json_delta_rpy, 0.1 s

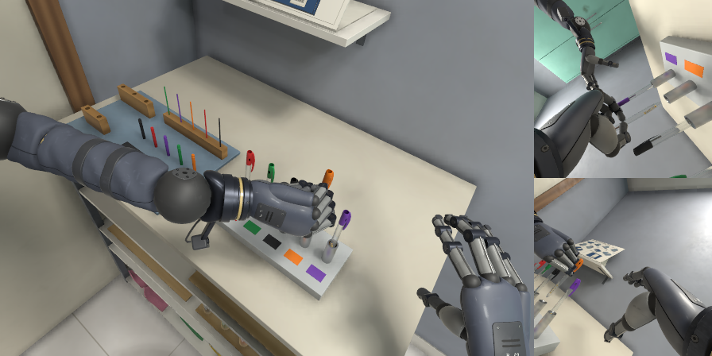R 542 -253 179, 68 60 -42, 31 28 91, 96, tips 15 -12 123, 21 106 124, 4 106 125, -13 107 122, -28 104 102. L 550 -74 170, 98 -11 -18, 12 99 4, 0, tips 17 -36 107, 19 -53 108, 6 -45 65, -10 -42 58, -21 -41 52. Base. Camera 214 -182 553, 58 38 -72, 61 -79 8

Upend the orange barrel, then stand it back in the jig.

{"left": {"position": {"x": 0.4, "y": 0.0, "z": -0.6}, "rotation": {"roll": 0.0, "pitch": -0.1, "yaw": -0.2}, "grip": 0.01}}
